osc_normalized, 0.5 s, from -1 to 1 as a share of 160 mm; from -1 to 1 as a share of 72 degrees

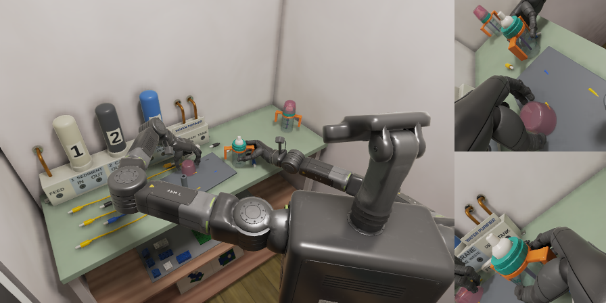R 521 329 917, -19 94 -30, 98 20 0, 51, tips 15 12 124, 21 77 125, 4 78 125, -12 76 122, -28 73 109. L 429 524 907, 0 1 -100, -64 77 1, 57, tips 15 -12 125, 24 -84 125, 6 -85 125, -10 -40 65, -22 -39 59. Base. Camera -383 198 1703, 75 15 -65, 19 -98 -1

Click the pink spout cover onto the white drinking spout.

[0.000, 0.000, 0.000, 0.000, 0.000, 0.000, 0.26, 0.000, 0.000, 0.000, 0.000, 0.000, 0.000, 0.000, 0.000, 0.000, 0.000, 0.000, 0.000, 0.000, 0.000, 0.000, 0.000, -0.001, -0.059, -0.003, 0.002, 0.003, -0.18, -0.001, -0.030, 0.001, 0.000, 0.032, 0.000, 0.000, 0.039, 0.000, 0.000, 0.000, 0.000, -0.001, 0.000, 0.006, 0.000, 0.000, 0.000]
